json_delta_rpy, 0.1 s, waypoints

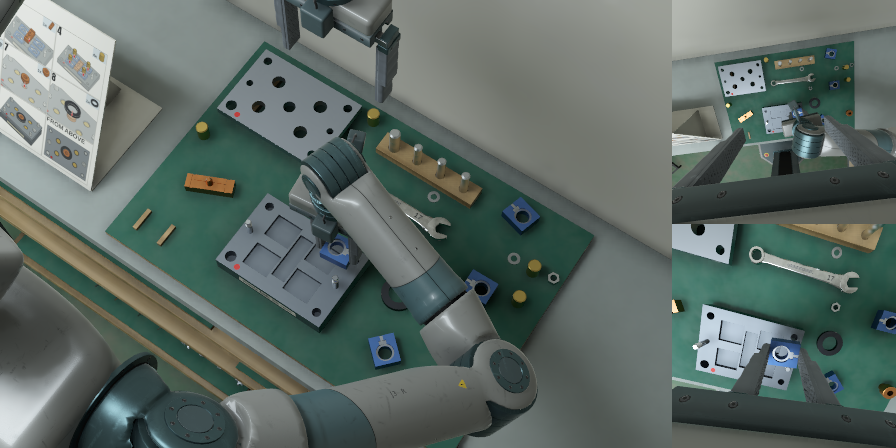R 500 -132 107, 0 0 -100, 11 -99 0, 45. L 580 -85 479, 0 0 -100, 0 -100 0, 128. Base. Camera -10 -527 1658, 32 25 -92, 57 -82 -3

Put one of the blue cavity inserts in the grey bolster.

{"right": {"position": {"x": -4.3, "y": 66.5, "z": -6.7}, "rotation": {"roll": 0.0, "pitch": 0.1, "yaw": -5.0}, "grip": 0.28}, "left": {"position": {"x": -0.6, "y": 0.4, "z": 0.1}, "rotation": {"roll": -0.1, "pitch": -0.1, "yaw": 0.0}}, "base": {"forward": 0.1, "left": -0.3, "turn_left": 0.0}}
